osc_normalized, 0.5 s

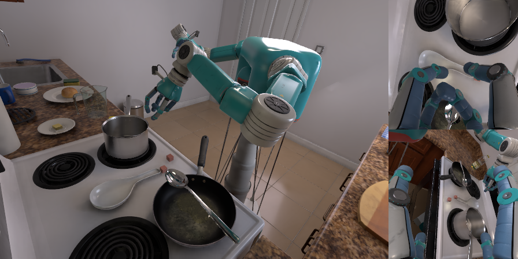R 392 -50 344, -33 86 -39, 93 36 2, 126, tips 0 -73 123, 72 0 123, 0 72 123, -72 0 123. L 465 375 243, 50 10 -86, 21 -98 0, 42, tips 0 28 123, 18 0 123, 0 -28 123, 15 0 95. Camera 334 965 551, -1 -86 -52, -99 -5 10

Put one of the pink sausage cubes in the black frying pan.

[0.003, 0.000, -0.001, 0.000, 0.000, 0.000, -1.00, 0.000, 0.000, 0.000, 0.000, 0.000, 0.000, 0.000, 0.000, 0.000, 0.000, 0.000, 0.000, -0.112, -0.371, -0.329, 0.019, -0.028, 0.550, 0.32, 0.000, 0.000, 0.000, 0.000, 0.000, 0.000, 0.000, 0.000, 0.000, 0.000, 0.000, 0.000]
